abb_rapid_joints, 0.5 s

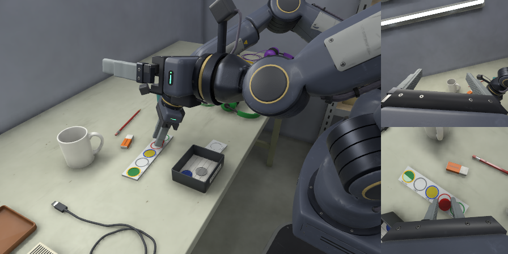R joints -22 73 24 63 132 -42 8, 570 191 781, 25 32 -91, 79 -62 0, 31. L joints 35 -24 0 137 121 36 15, 407 362 1107, 100 6 -7, 4 -96 -29, 110. Torso joints 429. Camera 89 635 1269, 51 -64 -57, -79 -61 -2
T_ROB_R: MoveAbsJ [-21.8,73.3,23.9,62.8,132.1,-42.0,7.6], vmax, fine, tool0;
T_ROB_R: g_MoveTo 30.8;
T_ROB_L: MoveAbsJ [35.4,-23.6,0.1,137.2,121.1,36.3,14.8], vmax, fine, tool0;
T_ROB_L: g_MoveTo 110.0;
Set_torso [429.2];

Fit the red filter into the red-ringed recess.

T_ROB_R: MoveAbsJ [-22.1,75.4,24.1,60.2,132.0,-42.3,6.8], vmax, fine, tool0;
T_ROB_R: g_MoveTo 22.9;
